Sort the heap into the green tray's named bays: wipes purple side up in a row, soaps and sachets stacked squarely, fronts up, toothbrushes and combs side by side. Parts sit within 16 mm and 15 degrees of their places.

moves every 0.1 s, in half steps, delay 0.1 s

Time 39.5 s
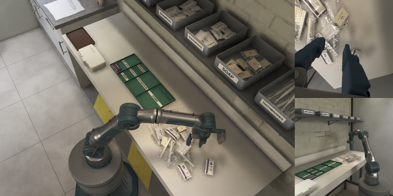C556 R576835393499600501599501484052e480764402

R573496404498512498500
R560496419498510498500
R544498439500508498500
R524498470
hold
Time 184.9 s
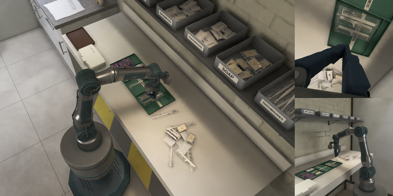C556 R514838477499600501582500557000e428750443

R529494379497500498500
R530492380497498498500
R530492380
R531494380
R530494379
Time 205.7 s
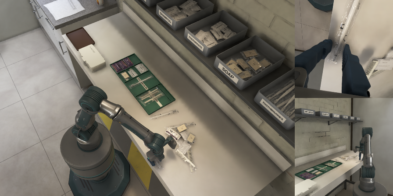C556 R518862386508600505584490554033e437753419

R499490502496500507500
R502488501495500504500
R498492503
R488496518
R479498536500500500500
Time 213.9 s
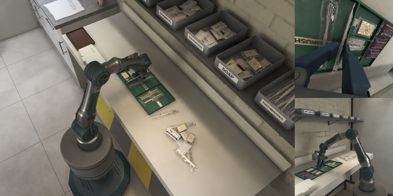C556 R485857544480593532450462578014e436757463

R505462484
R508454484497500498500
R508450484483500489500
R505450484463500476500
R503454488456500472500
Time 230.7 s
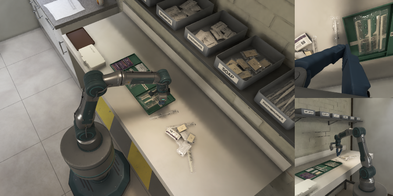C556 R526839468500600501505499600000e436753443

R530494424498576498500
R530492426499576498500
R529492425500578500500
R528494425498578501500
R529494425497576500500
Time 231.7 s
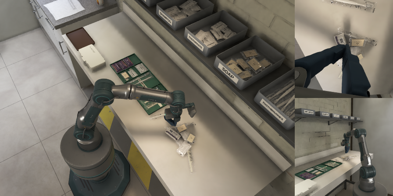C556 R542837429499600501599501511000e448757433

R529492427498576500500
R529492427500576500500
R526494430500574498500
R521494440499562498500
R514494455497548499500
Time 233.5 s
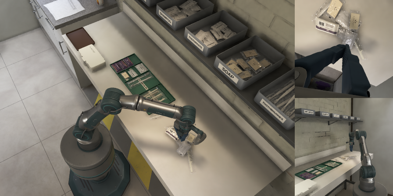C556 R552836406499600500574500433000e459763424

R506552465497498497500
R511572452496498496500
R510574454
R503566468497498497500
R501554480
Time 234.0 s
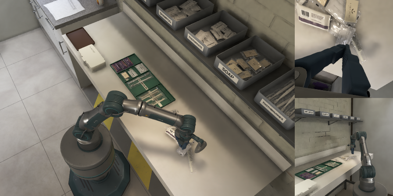C556 R554849397501600498575498434000e462766420

R499546493
R499542498
R498524501
hold
hold
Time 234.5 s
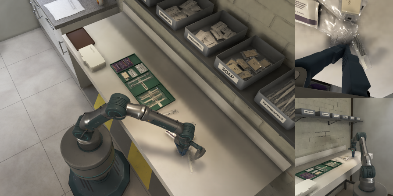C556 R555861395502600498575497434000e465768419

hold
R497500500
R497500500500502497500
R496500501
hold
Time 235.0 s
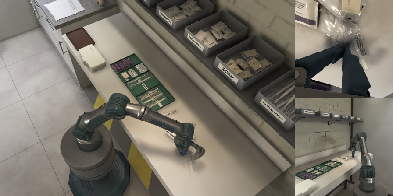C556 R554862395503600498575496434000e464767419

hold
R477500475500484500500
R461500449500466500500
R459500440500452500500
R472500453500446500500
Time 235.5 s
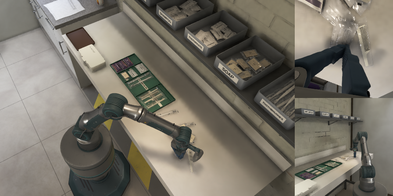C556 R550861388504600498584496446000e461766417

R483500466498442501500
R487500471498440501500
R491500473500440500500
R493500475500442500500
R492500477500448500500
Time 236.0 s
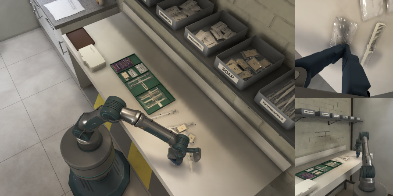C556 R546862380504600500600496496000e459765413

R492500482500456500500
R495500489500474500500
R496500497500490500500
hold
R498500501
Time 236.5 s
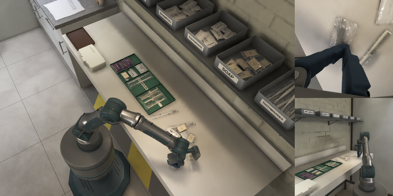C556 R545862376504600501597496522000e460766411

R497498503
R494490517500502500500
R490484533
R490492535500502500500
R488506524500500500540
R474510504500488500540
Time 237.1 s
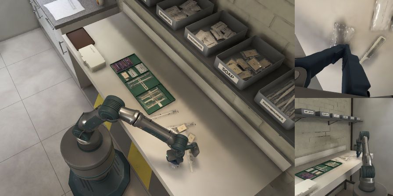C556 R544860381504600501598496522000e458764414

R456502486500476500540
R441500474500466500540
R440500471500462500539
R444500474500466500500
R453500478499472502500
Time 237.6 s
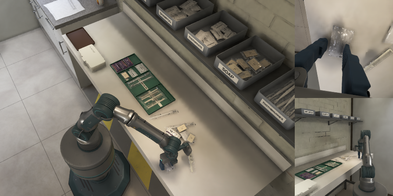C556 R534861378504600502590496542055e451760413

R470500488499484502500
hold
hold
hold
R488500492511500483500
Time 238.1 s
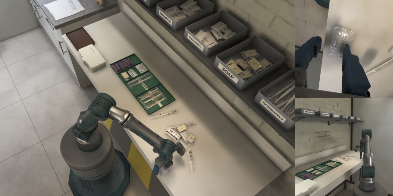C556 R528861375503600502584496554060e447759413

R480500487522498466500
R469500482529500455500
R470500483533500450500
R473500482535500446500
R478502486537500443500
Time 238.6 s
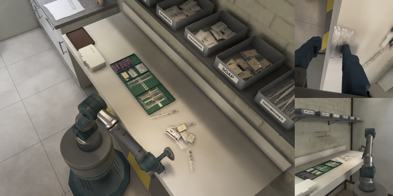C556 R522862372535590524576457549060e437755410

R482502488539500437500
R484502487540502436500
R486500488535502444500
R489500491526500457460
R493500496515500477460
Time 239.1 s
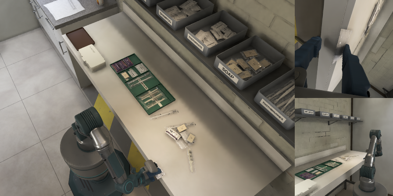C556 R519861369573549548541413526060e434760394

R497500498504500493460
R497500501500500500460
R497500501499500502481
hold
hold
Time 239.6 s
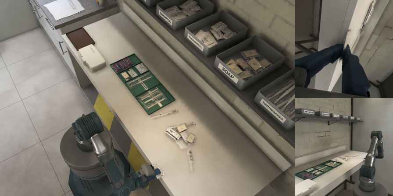C556 R518861369576541549535409522001e435763389

hold
R497500501500500500497
hold
hold
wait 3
R506468509490500515500
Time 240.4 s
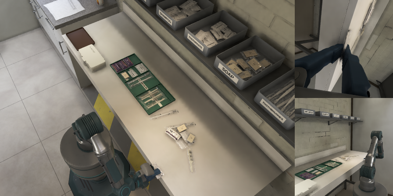C556 R518861369577541549535409522001e434763389

R513436520482500531500
R518418550470498547500
R520428572463500557500
R510448598468502548500
R494472614478502533500
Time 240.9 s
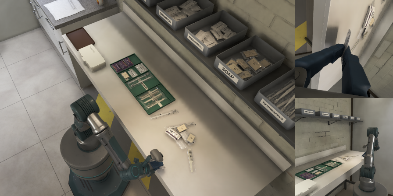C556 R521848378558571539560430538001e427753411

R480490623486500522500
R475494627489500517500
R474498629492500516500
R474498629493500515500
R476498627492498516500
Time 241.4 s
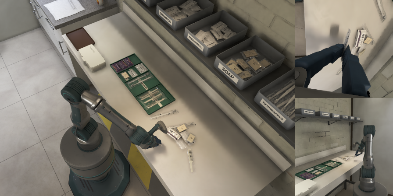C556 R518845409541587526574452547001e414748430

R474498626492498516500
R474498629492500516500
R474498628494500517500
R474498629494500517500
R476500627494500517500
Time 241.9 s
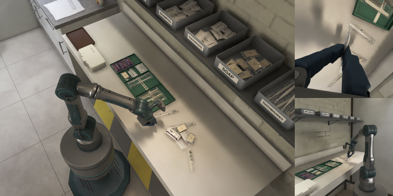C556 R512845442528594517579467551001e406748434

R475498629494498517500
R475498629494498517500
R475500627493500519500
R475500627492500519500
R475500627493500519500
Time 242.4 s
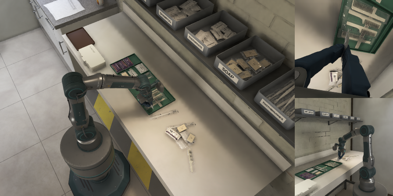C556 R507845475514599508583483553001e414748437

R474500629492500516500
R474500629493500519500
R476500627493500519500
R477500625493498519500
R476500627493498519500
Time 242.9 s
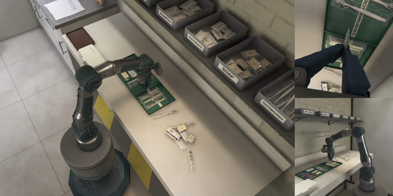C556 R501845508500600499584501554001e429752452

R475500627493500519500
R476500625491500518500
R476500625491500518500
R475500622492500519500
R478506612494500517500
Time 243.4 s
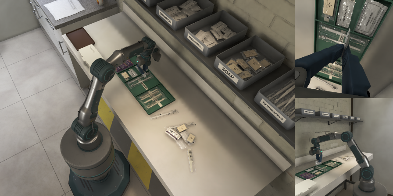C556 R496844541486598489583518553001e443765477

R482512593495500516500
R489530557496500509500
R495544526
R498540503
R499528497
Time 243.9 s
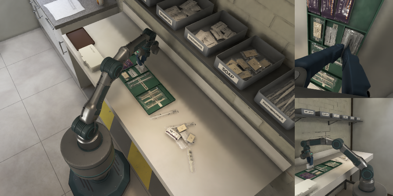C556 R492850562477596484581528552001e450781495

R499514497
R501504498
hold
hold
hold
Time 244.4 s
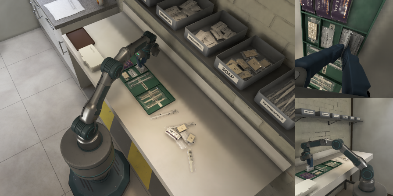C556 R492854562476596485581528552001e451782495

hold
R500496496
R502496494
hold
R500498496
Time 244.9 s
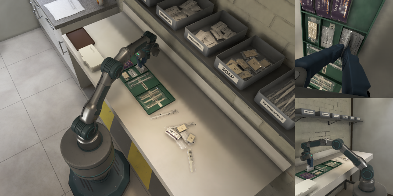C556 R492854561476596485581528552001e451782495

hold
hold
R499498497500500500503
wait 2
R498496496
R498496496500500500538
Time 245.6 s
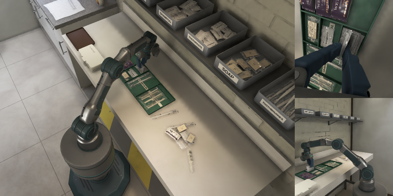C556 R492854561476596485581529552008e451782495

hold
hold
hold
R501498498
R511502502
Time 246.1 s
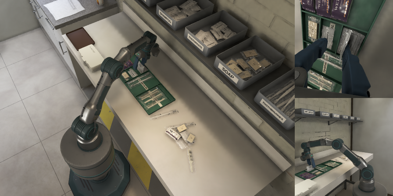C556 R492854561476596484581529552046e451781495

R521506509
R526508515504500498500
R526506515506500494500
R527502513507500490500
R528500516508500488500
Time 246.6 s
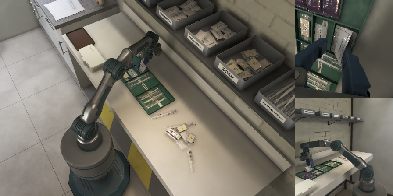C556 R497856564478596486581526552046e454786497

R523490513507500490500
R514474507505500492500
R492450497508500488500
R467434485511500483500
R448432478513500480500
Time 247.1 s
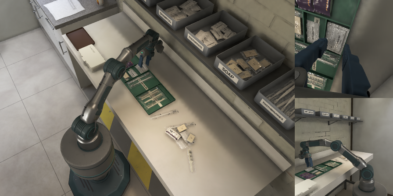C556 R502852567486599491583516553046e453784496

R449442476513500480500
R467466485509500487500
hold
R499500497
hold
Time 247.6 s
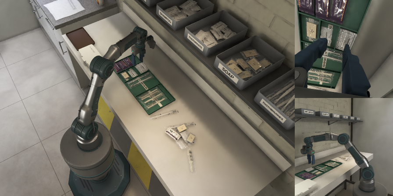C556 R492841564500600500584500554046e439768484

hold
R511494464500504500500
R524494430500506500500
R537492398503508499500
R541494384500510500500
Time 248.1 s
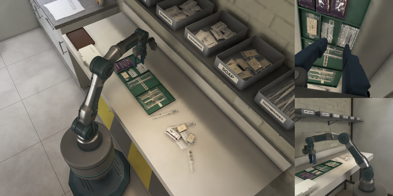C556 R495841557500600500585500552046e439765480

R544494377500510500500
R544494375498510499500
R544494374498510499500
R546494375498510499500
R544494377498510499500
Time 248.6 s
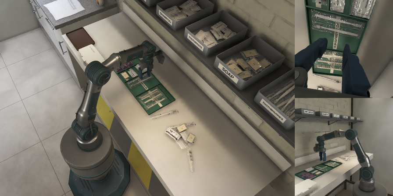C556 R506840526500600501589500545046e437757462

R544494377498510499500
R544494375498510499500
R546494376498510499500
R545494376498510499500
R545494376498510499500
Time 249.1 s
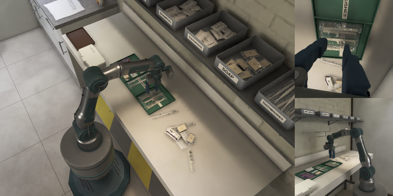C556 R518839494500600501593500536046e435753450

R545494376498512499500
R543494377496512499500
R544494378496510499500
R546494378498510499500
R546496376498510499500
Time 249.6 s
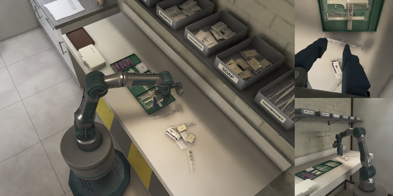C556 R529838462500600501596500527046e438753441

R545494377496510499500
R543494377496510499500
R545494377498510500500
R544494376498510500500
R544494378498510500500
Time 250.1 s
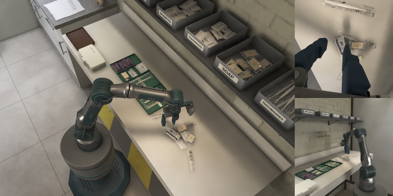C556 R541837430500600501598500518046e447756433

R543494380498510500500
R545494379498510500500
R545494379496510499500
R542494382496510498500
R534496401498508498500
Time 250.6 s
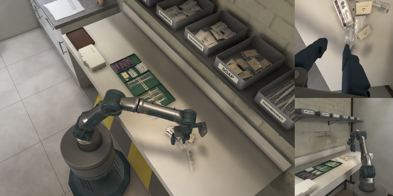C556 R553836399499600501600501509046e461765421

R524496426498506500500
R513496459498504500500
hold
hold
hold
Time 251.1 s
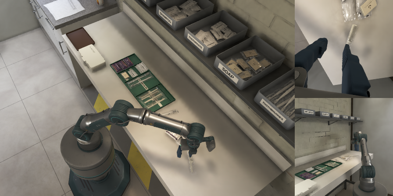C556 R559836382499600501600501504046e469772413

hold
hold
R498498502
R498498504
R496498504
hold
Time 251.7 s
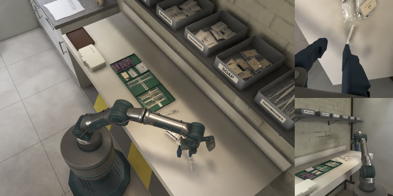C556 R559836382500600500600500504046e469772413

R496496502
hold
R506508502500500498497
R526534503500500494500
R544560504500500490500
R552576504501500488500
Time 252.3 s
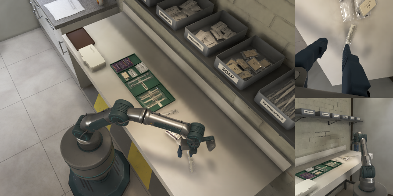C556 R561839383501600500600499504043e470773413

R546574504500500490500
R528562503500500492500
R512550503
R502542500
R500536500
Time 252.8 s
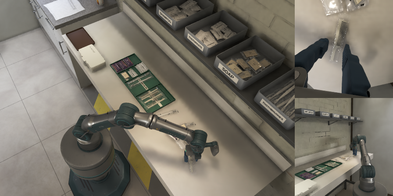C556 R571857384508600501600492504043e475778412

hold
R496502502
hold
hold
R496500502500502498491
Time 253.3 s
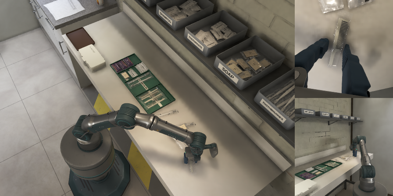C556 R571862384508600501600492504043e476779412

R494500502500498496500
R494500504500480496500
R492498506500460498500
R478498498500450500500
R459498488500450500500
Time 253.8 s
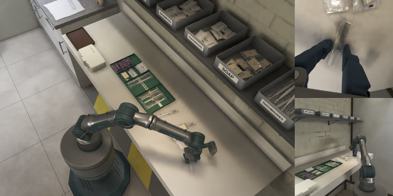C556 R570862385510600502598490518033e475778412

R435498473501462498500
R418498462501476498500
R410500452500484500500
R410500448499488502500
R411500446499490502500
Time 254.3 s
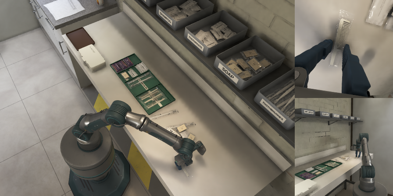C556 R554862377510599505588489546032e464769409

R414500445500492500500
R423500450500492500500
R436500459499492502500
R462500479
R482500491
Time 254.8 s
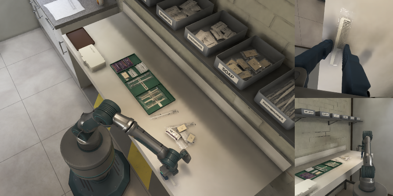C556 R534862365509599506584489553032e452763406

hold
hold
R480500490
R467500481501500498500
R470500483507500485500
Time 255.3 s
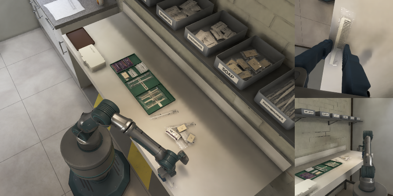C556 R532862363508599506584490554032e451762406

R487500494515500474500
R494500498521500468500
R497500498522500466500
R497500498521500468500
R498500499516500472500
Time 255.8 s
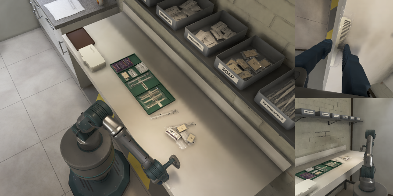C556 R528862361530593520579464550034e443760403

R498500499508500484500
R500500500502500494487
hold
hold
hold
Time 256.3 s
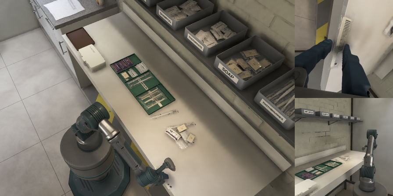C556 R528862360543586527572449546033e440760401

hold
hold
R499500502
R492500497
R485500493
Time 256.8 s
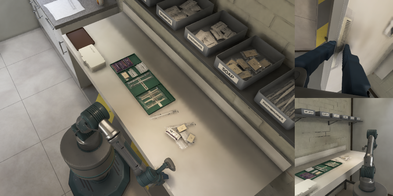C556 R528862360542586527573450547021e440760401

R487500494
R494500498500500500490
R499500502499500502490
R499500502499498502479
hold
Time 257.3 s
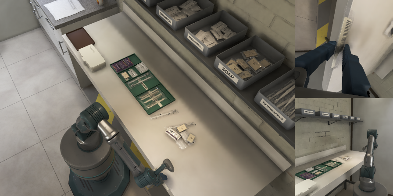C556 R526862359542586527573449546019e439759400

R499500502500500500500
hold
hold
hold
R506466509493500510500
